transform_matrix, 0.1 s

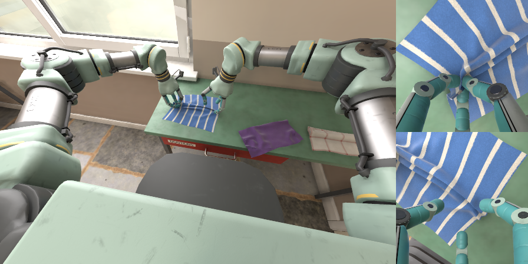R 549 21 799, 0 24 -97, -1 -97 -24, 57, tips 0 -37 147, 32 18 146, -31 18 146. L 558 203 763, -1 -25 -97, -1 -97 25, 2, tips 0 8 148, 10 -5 147, -8 -3 147. Base. Head 10 56. Camera 96 14 1243, 55 10 -83, 17 -98 0
right matrix: 1.000 -0.012 0.001 0.549 -0.012 -0.971 0.237 0.021 -0.002 -0.237 -0.971 0.799; gripper: 0.057; thumb: 0.000 -0.037 0.147; index: 0.032 0.018 0.146; middle: -0.031 0.018 0.146
left matrix: 1.000 -0.011 -0.007 0.558 -0.012 -0.969 -0.246 0.203 -0.004 0.246 -0.969 0.763; gripper: 0.002; thumb: 0.000 0.008 0.148; index: 0.010 -0.005 0.147; middle: -0.008 -0.003 0.147
base: 0.000 0.000 0.000
head: 0.175 0.978

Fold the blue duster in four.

right matrix: 1.000 -0.012 0.001 0.549 -0.011 -0.971 0.237 0.021 -0.002 -0.237 -0.971 0.798; thumb: 0.000 -0.037 0.146; middle: -0.031 0.019 0.146
left gripper: 0.044; thumb: 0.000 -0.026 0.123; index: -0.027 0.016 0.113; middle: 0.029 0.017 0.111
